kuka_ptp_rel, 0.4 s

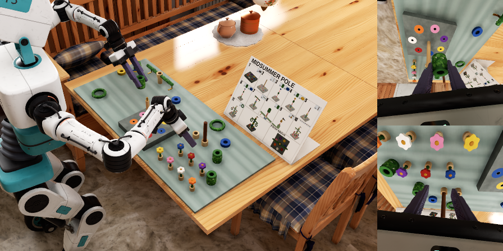R joints 93 72 -97 109 72 -66 43, 532 -367 116, 45 -1 -89, 3 100 0, 60. L joints 101 26 -90 101 93 -59 14, 490 -57 224, 25 -50 -83, 89 45 0, 35. Torso joints 279. Base. Camera -152 -1432 1351, 40 62 -68, 84 -54 0

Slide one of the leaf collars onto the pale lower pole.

R: PTP_REL {A1 -0.96, A2 -5.18, A3 -2.08, A4 -18.97, A5 3.88, A6 5.29, A7 -7.26}
L: PTP_REL {A1 1.50, A2 -10.78, A3 2.03, A4 -8.35, A5 3.20, A6 -1.70, A7 -2.10}
L: GRIP(31.0)
SET_torso({t1 -3.0})
